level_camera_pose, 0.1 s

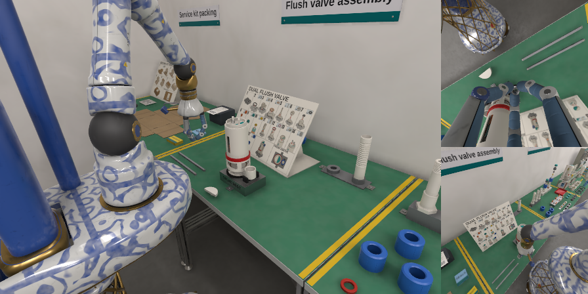R -131 406 901, 0 100 0, 39 0 92, 9, tips 0 -11 146, 12 7 146, -11 7 146. Base. Camera 593, -4 45 89, 100 8 0
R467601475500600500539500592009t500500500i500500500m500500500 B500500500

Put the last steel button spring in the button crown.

R476587474500600499562501578000t500507496i489494494m511496495
